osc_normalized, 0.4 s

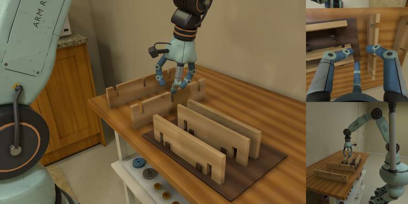R 359 257 991, -18 16 -97, 29 95 10, 42, tips 0 -19 146, 29 17 147, -29 17 146. Base. Camera 116 -414 1315, 23 86 -46, 95 -29 -7

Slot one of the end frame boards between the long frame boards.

[-0.052, -0.277, 0.000, 0.092, 0.158, -0.406, 0.41, 0.000, 0.000, 0.000, 0.000, 0.000, 0.000, 0.000, 0.000, 0.000, 0.000, 0.000, 0.000]
